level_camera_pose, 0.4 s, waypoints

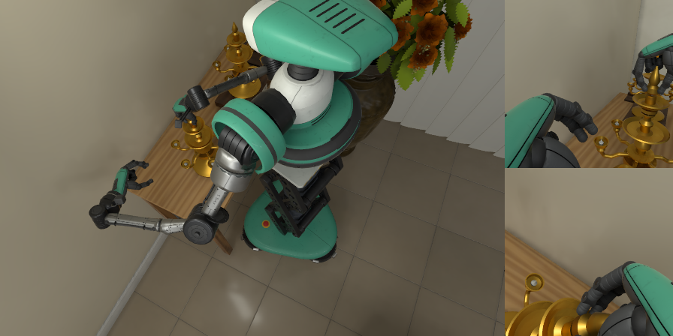R -330 956 691, 3 100 7, -85 -1 53, 22, tips 14 24 124, 23 58 124, 5 62 125, -10 43 56, -22 42 51. L -469 967 476, 56 67 49, 35 34 -87, 43, tips 15 -17 124, 24 -76 126, 7 -75 126, -10 -40 66, -21 -39 60. Base. Camera 2022, -8 89 44, 100 9 0
R417739423503600507415499553022t500500500i500500500m500500500r500500500l500500500 L383742369556567549535534413043t500500500i500500500m500500500r500500500l500500500 B500500500

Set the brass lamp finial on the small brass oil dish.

R417739424506600505443499582007t500520495i500498499m500485493l501499500 L383742369556567549535534413044
